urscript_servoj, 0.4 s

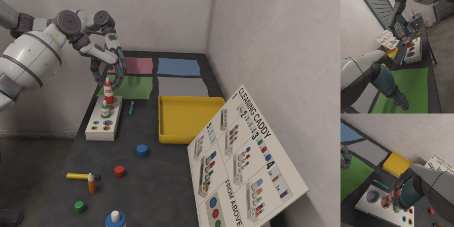R joints 53 14 -47 106 9 -96 49, 694 45 152, 2 1 -100, 100 -2 2, 27, tips 22 34 153, 31 81 155, 6 81 154. L joints 34 43 -12 92 86 -68 -54, 683 320 96, 14 -22 -96, -48 84 -26, 119, tips 21 14 152, 30 -130 154, 6 -130 154. Torso joints 528. Base. Camera 881 -876 611, 6 84 -54, 100 -3 6
servoj([0.9321, 0.2469, -0.8120, 1.8512, 0.1640, -1.6673, 0.8628]) # right
rq_move(197) # right
set_thumb([0.022, 0.034, 0.153]) # right
set_index([0.031, 0.081, 0.155]) # right
set_middle([0.006, 0.081, 0.154]) # right
servoj([0.5976, 0.7530, -0.2120, 1.6129, 1.5003, -1.1794, -0.9399]) # left
rq_move(0) # left
set_thumb([0.021, 0.014, 0.152]) # left
set_index([0.030, -0.130, 0.154]) # left
set_middle([0.006, -0.130, 0.154]) # left
set_torso([0.528])
set_base([0.000, 0.000, 0.0000])

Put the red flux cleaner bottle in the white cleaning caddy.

servoj([0.9074, 0.2495, -0.8217, 1.8492, 0.1504, -1.6511, 0.8691]) # right
rq_move(228) # right
set_thumb([0.024, 0.051, 0.149]) # right
set_index([0.029, 0.070, 0.151]) # right
set_middle([0.006, 0.076, 0.152]) # right
servoj([0.5968, 0.7536, -0.2119, 1.6144, 1.4996, -1.1789, -0.9391]) # left
set_base([0.000, 0.000, 0.0002])
